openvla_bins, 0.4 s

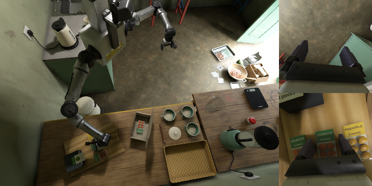R -357 426 1064, -61 49 62, -36 -87 34, 70. L 270 -454 1304, 0 42 91, -94 32 -14, 94. Base. Camera 1192, 4 -38 -93

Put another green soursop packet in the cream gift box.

127 129 128 128 128 128 174 128 128 128 128 128 128 255 128 128 128
